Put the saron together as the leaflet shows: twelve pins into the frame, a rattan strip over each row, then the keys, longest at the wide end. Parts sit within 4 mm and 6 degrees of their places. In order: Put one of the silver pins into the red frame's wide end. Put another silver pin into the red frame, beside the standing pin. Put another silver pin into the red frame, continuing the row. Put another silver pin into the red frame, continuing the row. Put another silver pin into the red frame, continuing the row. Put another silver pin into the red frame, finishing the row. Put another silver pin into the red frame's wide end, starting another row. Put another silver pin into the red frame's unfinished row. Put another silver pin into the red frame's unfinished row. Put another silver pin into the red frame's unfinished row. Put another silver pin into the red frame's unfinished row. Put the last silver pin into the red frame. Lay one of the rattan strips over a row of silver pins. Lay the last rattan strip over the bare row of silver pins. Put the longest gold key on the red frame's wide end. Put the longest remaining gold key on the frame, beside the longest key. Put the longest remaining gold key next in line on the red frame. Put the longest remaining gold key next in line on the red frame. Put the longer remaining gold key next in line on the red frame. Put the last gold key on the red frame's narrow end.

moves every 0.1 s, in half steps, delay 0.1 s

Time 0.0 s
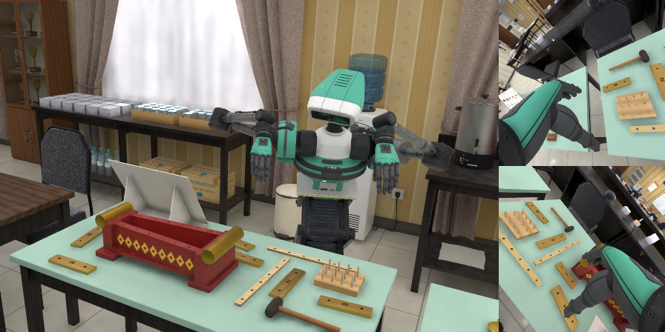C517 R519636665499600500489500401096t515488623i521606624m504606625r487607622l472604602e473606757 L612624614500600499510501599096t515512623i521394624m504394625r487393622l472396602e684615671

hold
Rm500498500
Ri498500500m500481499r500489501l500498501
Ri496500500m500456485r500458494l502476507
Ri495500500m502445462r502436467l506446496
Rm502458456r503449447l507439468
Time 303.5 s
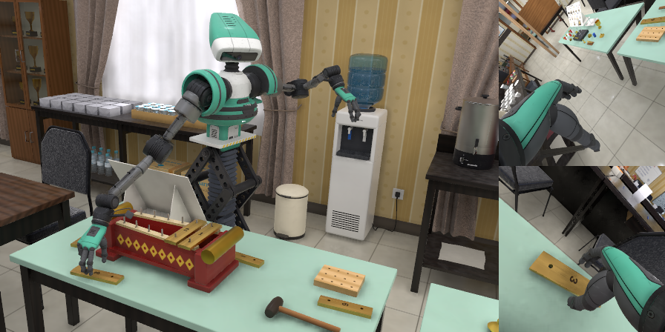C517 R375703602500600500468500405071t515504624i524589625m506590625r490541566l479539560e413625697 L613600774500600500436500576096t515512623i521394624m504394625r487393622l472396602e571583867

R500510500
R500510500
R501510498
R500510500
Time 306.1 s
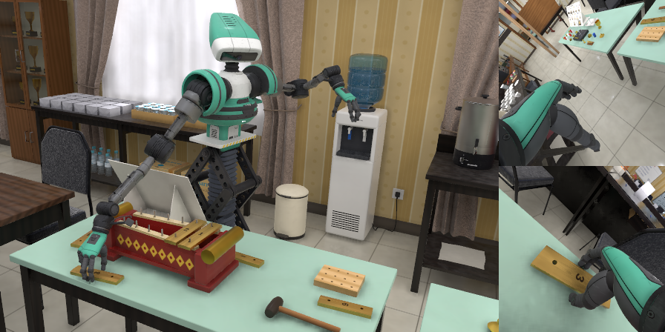C517 R375710602500600500468500405057t515511624i524582625m507584625r490541566l479539560e415623691 L613600774500600500436500576096t515512623i521394624m504394625r487393622l472396602e571583867

Rt500504500i500495500m500495500
Rt500504500i500495500m500495500
Rt500504500i499500500m500495500
Rt500504500i500501500m499500500
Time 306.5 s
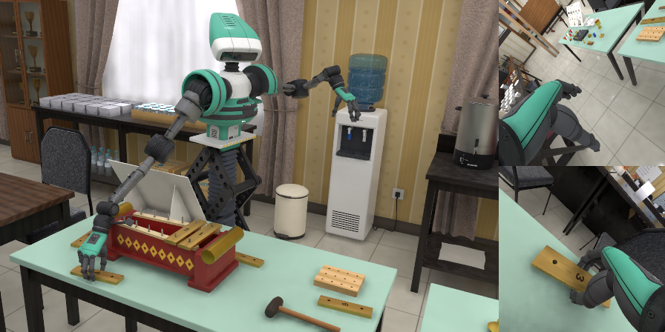C517 R375710602500600500468500405048t515516624i524578626m507578625r490541566l479539560e415623691 L613600774500600500436500576096t515512623i521394624m504394625r487393622l472396602e571583867

Rt500504500m500501500
Rt500502500i500498500m500498500
Rt501516497i499490499m500489498r500500498l500500498
Rt503529492i498482497m499482495r500500497
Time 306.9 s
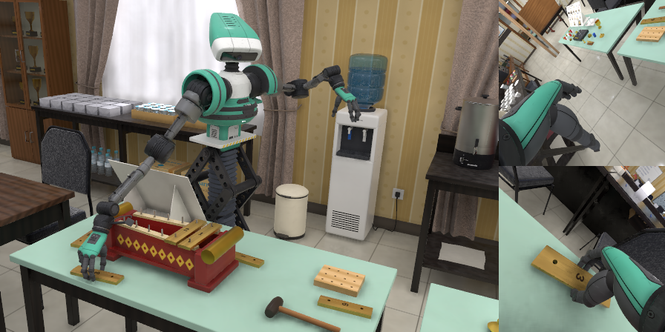C517 R375710602500600500468500405044t515519624i524578626m506578625r490541566l479539559e415623691 L613600774500600500436500576096t515512623i521394624m504394625r487393622l472396602e571583867

Rt503536488i498480495m499480493l500500497
Rr500500497
Rt504537487i498479495m500480493r500500497l501500497
hold
Rr500500497l500501498
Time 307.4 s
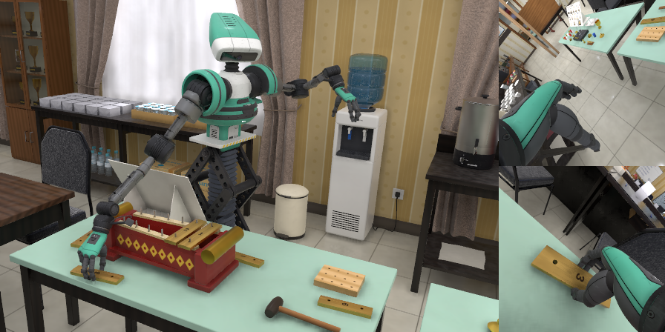C517 R375710602500600500468500405041t515520624i523576625m506576625r490540561l479539556e415623691 L613600774500600500436500576096t515512623i521394624m504394625r487393622l472396602e571583867

Rl500500498
R500494500
R500480500r499501497l500501498
R500460500500500500500
R500434496
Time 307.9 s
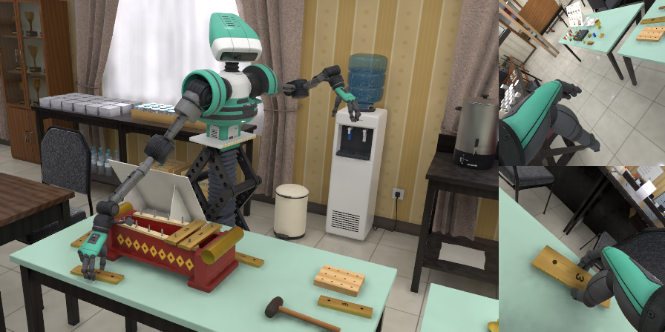C517 R375709602500600501468501405041t515520624i523576625m507576625r490540558l479540553e415624693 L613600773500600500436500576096t515512623i521394624m504394625r487393622l472396602e571583867

R499418497t503537487m499480494r500501499l500501499
R500430500
R500454500
R501476498i499480495r500502499l500500499
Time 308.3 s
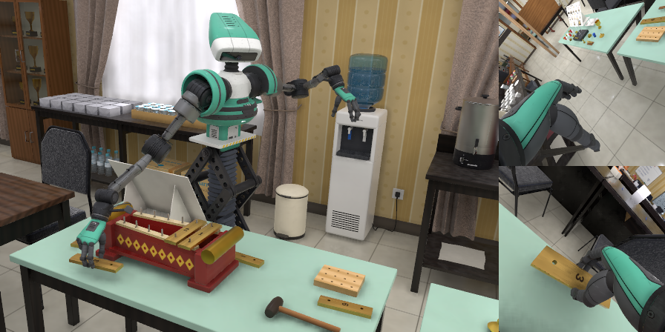C517 R375697602500600501468501405041t515520624i523576625m506576625r490542557l478542552e411625701 L613600773500600500436500576096t515512623i521394624m504394625r487393622l472396602e571583867

hold
hold
hold
R502488501 L502498505
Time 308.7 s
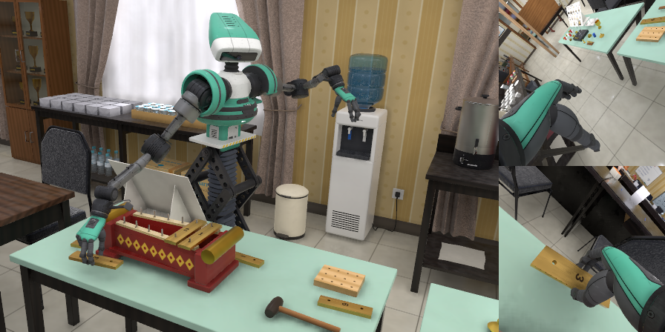C517 R375695602500600501468501405041t515520624i524576625m506576626r490543556l478542551e410625701 L613600773500600500436500576096t515512623i521394624m504394625r487393622l472396602e571583867

R502476501e497484501 L501484503e501490498
R500460500e495464502 L501466503e500476496
R500444500e492452503 L501452503e500466494
R499442502e494452504 L501452503e501468492
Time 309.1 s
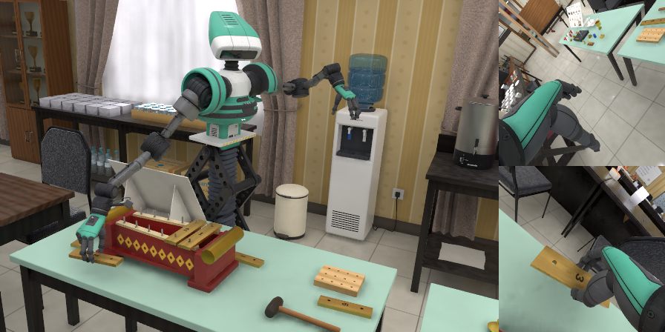C517 R375691601500600501468501405041t515520624i524576625m506576626r490544556l478542551e410622702 L613596773500600500436500576096t515512623i521394624m504394625r487393622l472396602e571581866

R501444503e494454504 L501454503e501468492
R501452503e496454500 L504462502e500466496
R501468503e500458496 L504478502e495468502
R499484502e502478494 Le497484503
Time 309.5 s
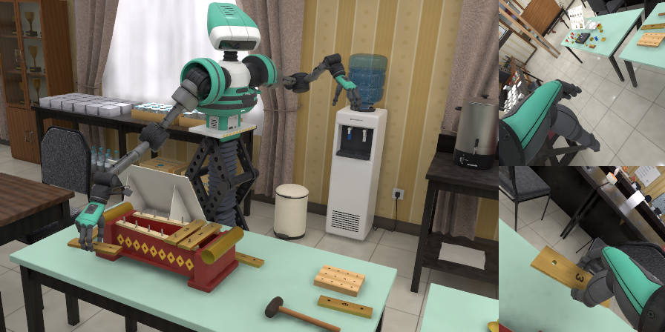C517 R375681601500600501468501405041t515520624i524576625m506576626r490544556l478542551e409612702 L613586773500600500436500576096t515512623i521394624m504394625r487393622l472396602e572574865

Re501496498
hold
hold
hold
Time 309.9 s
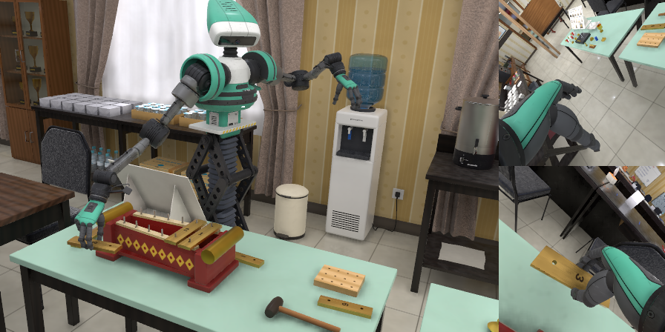C517 R375681602500600501468501405041t515520624i524576625m506576626r490544556l478542551e409609701 L613585773500600500436500576096t515512623i521394624m504394625r487393622l472396602e571572865

R511482505500492500500
R519472510500486500500
R532458516498478499500
R543450521498470499500
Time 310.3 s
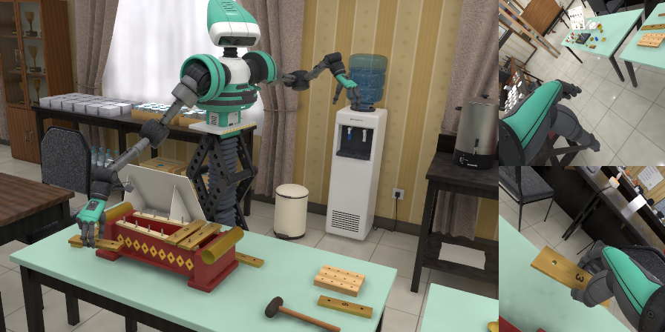C517 R377678602500600501473501404041t515520624i524576625m506576626r490544556l478542551e408610704 L613585773500600500436500576096t515512623i521394624m504394625r487393622l472396602e571572865

R549446523500464500500
R550446525500462500500
R553448524500462500500
R553452524501462498500
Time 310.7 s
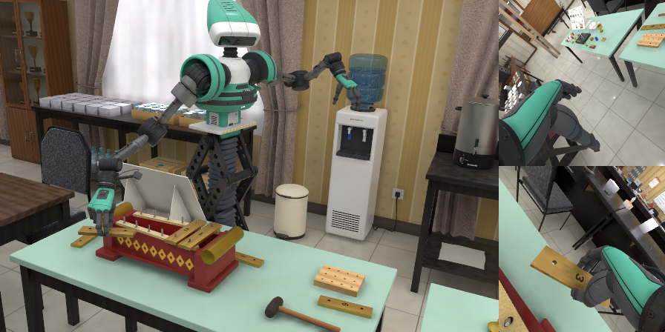C517 R386669607499600500498500400041t515520624i524576625m506576626r490544556l478542551e404610712 L613585773500600500436500576096t515512623i521394624m504394625r487393622l472396602e571572865

R554460525501462498500
R554466525501462498500
R556472526499462497500
R558478527499462497500
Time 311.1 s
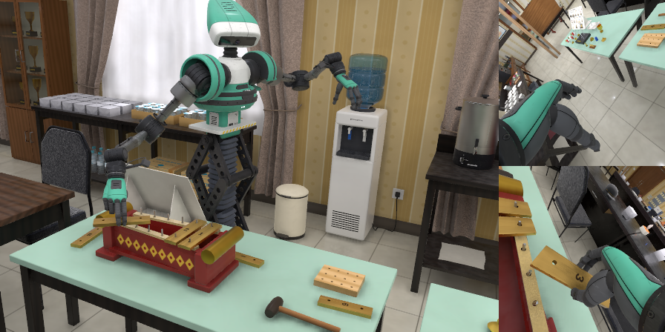C517 R398662611499600500525500403041t515520624i524576625m506576626r490544556l478542551e401609717 L613585773500600500436500576096t515512623i521394624m504394625r487393622l472396602e571572865

R560486528500462500500
R558490527500462500500
R558494527501462498500
R561494526501462498500
